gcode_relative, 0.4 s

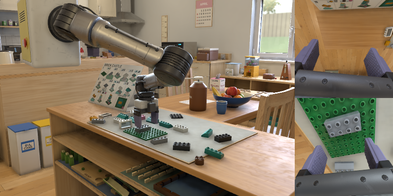R 354 -184 65, 0 1 -100, 99 12 0, 78. L 372 525 334, 0 0 -100, 0 -100 0, 94. Base. Camera -235 -1213 413, 49 85 -20, 87 -50 -1

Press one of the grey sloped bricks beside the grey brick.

T1 G91 G1 X-4.1 Y-77.1 Z-3.2 A-0.4 B0.1 C-6.7 S78.4
